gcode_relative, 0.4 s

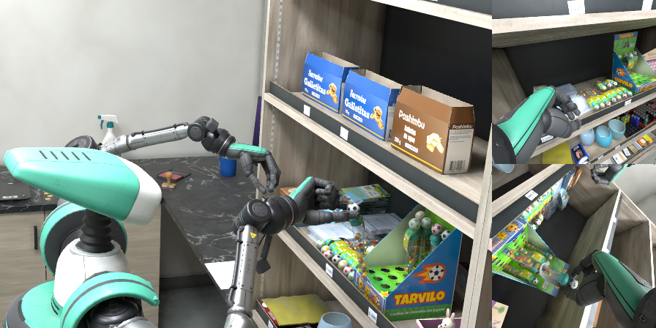R 480 -220 222, 95 -31 -2, 31 95 7, 10, tips 15 29 124, 15 63 126, 7 44 64, -10 42 56, -22 41 51. L 472 196 124, 20 -56 -81, -95 10 -30, 5, tips 15 -37 125, 21 -57 125, 4 -57 125, -13 -57 122, -28 -60 109. Base. Camera -201 -1465 745, 33 89 -30, 94 -33 5

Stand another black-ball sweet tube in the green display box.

T1 G91 G1 X-1.4 Y-22.2 Z0.1 A0.0 B0.0 C0.0 S0.0
T2 G91 G1 X0.0 Y0.0 Z0.0 A0.0 B0.0 C0.0 S5.3
